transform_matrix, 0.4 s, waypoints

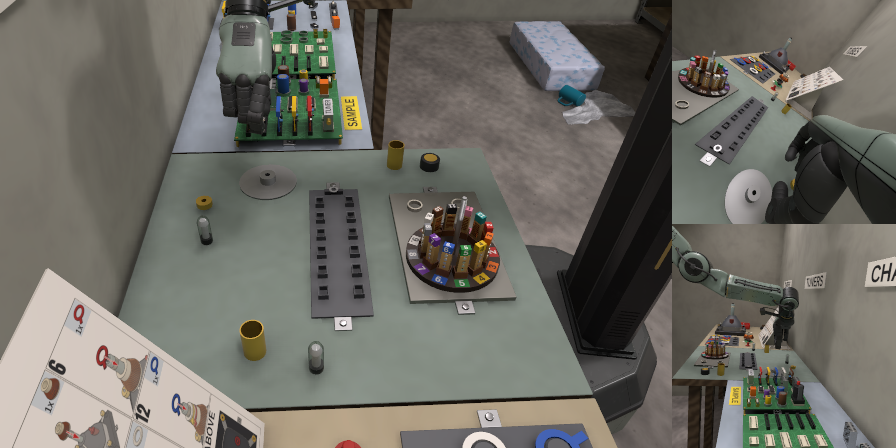R 666 232 119, 0 5 -100, -9 99 5, 21, tips 22 28 129, 23 84 130, 8 53 89, -13 48 80. Camera 454 967 572, 9 -74 -66, -99 -12 1
matrix: -0.996 -0.089 -0.003 0.666 -0.089 0.995 0.054 0.232 -0.002 0.054 -0.999 0.119; gripper: 0.021; thumb: 0.022 0.028 0.129; index: 0.023 0.084 0.130; middle: 0.008 0.053 0.089; ring: -0.013 0.048 0.080

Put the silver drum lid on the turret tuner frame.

matrix: -0.996 -0.089 -0.003 0.665 -0.089 0.995 0.053 0.232 -0.002 0.053 -0.999 0.022; ring: -0.014 0.048 0.080
